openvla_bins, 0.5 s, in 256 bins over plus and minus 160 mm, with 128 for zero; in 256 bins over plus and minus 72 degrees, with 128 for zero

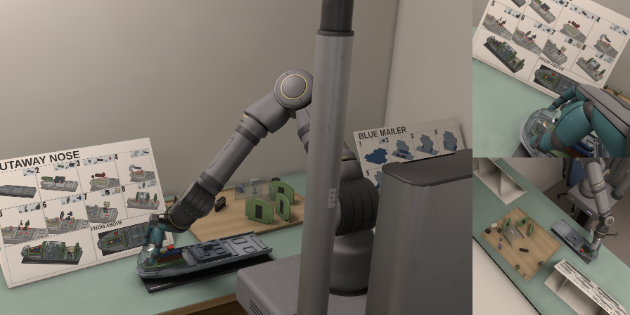R -207 227 1225, -35 92 17, -44 -32 84, 31, tips 13 8 105, 13 66 105, 5 37 53. Base. Camera 710, 2 -94 -34

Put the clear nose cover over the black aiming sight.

126 131 128 130 130 124 49 128 128 128 128 128 128 128 128 128 128 128 128
